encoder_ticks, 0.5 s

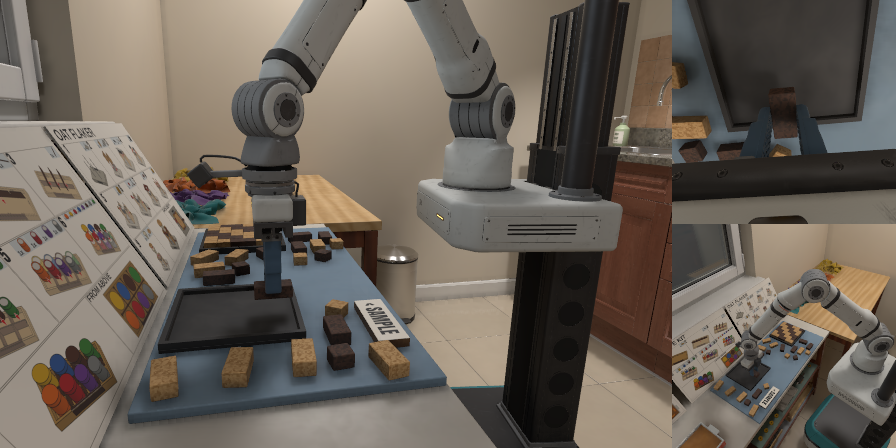R joints -42 45 97 0 39 35, 481 381 66, 0 -1 -100, 14 -99 1, 24. Torso joints 488. Camera 432 945 278, -6 -97 -23, -100 6 1
1567,2557,3149,2042,2488,2445,24,488

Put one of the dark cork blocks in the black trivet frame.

1565,2569,3144,2043,2482,2443,0,488
